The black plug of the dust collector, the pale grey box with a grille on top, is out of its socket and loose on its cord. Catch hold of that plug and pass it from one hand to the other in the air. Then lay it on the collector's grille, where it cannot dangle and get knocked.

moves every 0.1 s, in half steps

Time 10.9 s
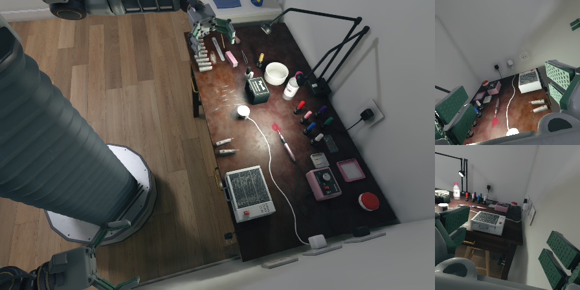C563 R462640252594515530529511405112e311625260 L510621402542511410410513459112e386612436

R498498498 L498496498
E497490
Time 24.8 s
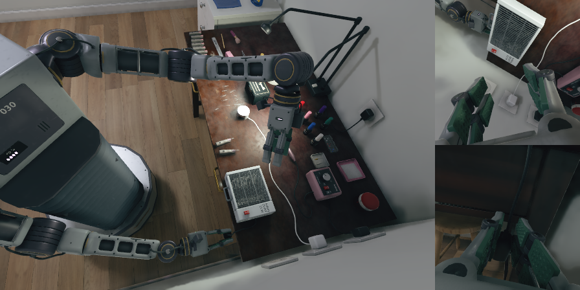C563 R524733265596517522520513403023e373696263 L552636311500582442555548568060e480639395

R479466507
R476462510500500500500
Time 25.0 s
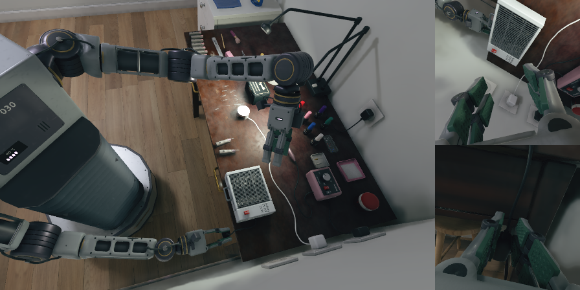C563 R522729266596517522520513403023e370697259 L552636311500582442555548568060e480639395

R475462512
R478460511e479502467
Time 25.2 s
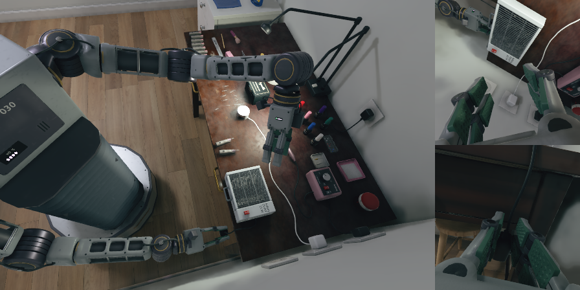C563 R520726268596517522520513403023e366697254 L552636311500582442555548568060e480639395

R482458510e482506489
R484456509e485512513
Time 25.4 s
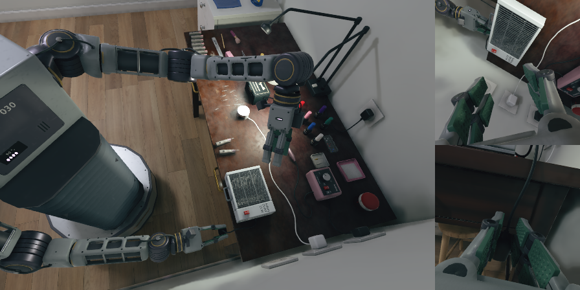C563 R518722269596517522520513403023e364698252 L552636311500582442555548568060e480639395

R484456509e484516530
R484452509500500500500e488514535
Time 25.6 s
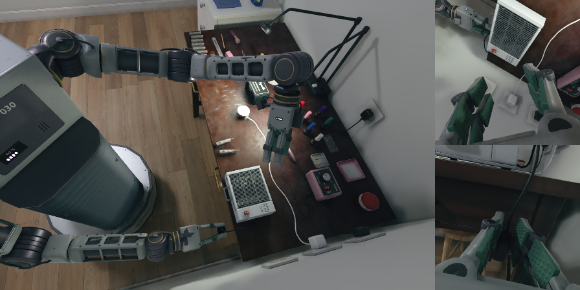C563 R517717270596517523521513403023e361700255 L552636311500582442555548568060e480639395

R486432509
R490410509498500501500
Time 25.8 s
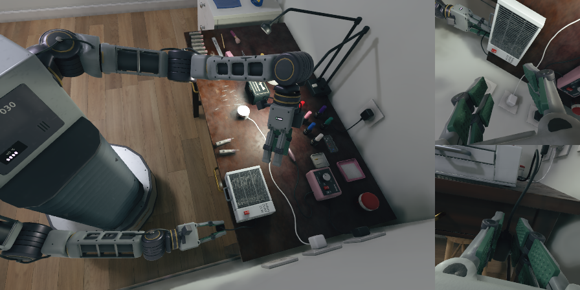C563 R516709271596517523521513403023e360702259 L552636311500582442555548568060e480639395

R492402509494498500500
R495400510487496498500e515494500
